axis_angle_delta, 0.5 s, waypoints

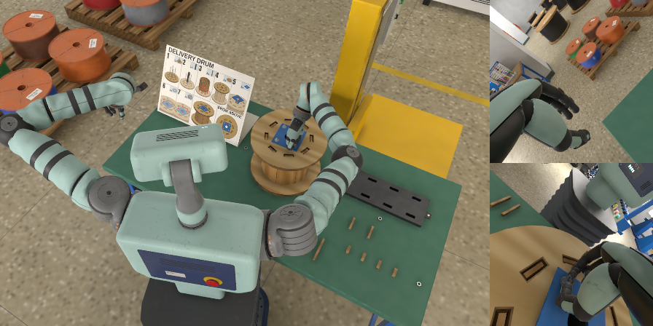R 478 -211 195, 0 -1 -100, -88 47 -1, 2, tips 16 29 90, 16 49 91, 6 37 53. L 398 376 348, 0 0 -100, -41 -91 0, 27, tips 13 -20 104, 18 -59 105, 3 -59 105. Base. Camera -375 -200 1289, 56 11 -82, 17 -99 -1

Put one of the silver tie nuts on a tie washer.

right position: 0.2 -0.2 -0.2; rotation: 0.00 0.00 -1.00 66.1; gripper: 0.1; thumb: 0.0 0.8 -0.4; index: 0.1 -0.9 -0.4; middle: 0.0 -0.1 0.1
left position: 0.1 0.0 0.0; gripper: 2.6; thumb: 0.0 0.0 0.0; middle: 0.0 0.1 0.0
base: 0.0 0.0 0.1
